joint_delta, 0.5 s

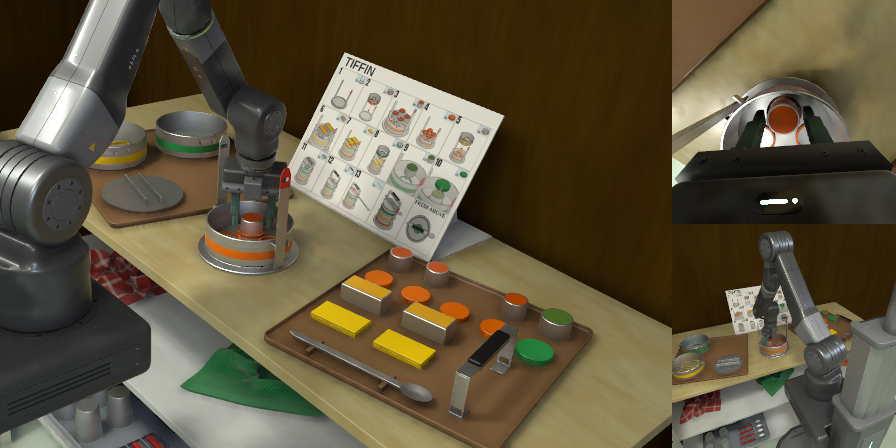R joints -16 46 98 11 28 -39, 527 85 801, 12 12 -98, 71 -70 0, 51. Torso joints 434. Base. Camera -431 -1011 1552, 65 60 -46, 71 -69 10

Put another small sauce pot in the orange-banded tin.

R516446479472585514500 B500500500
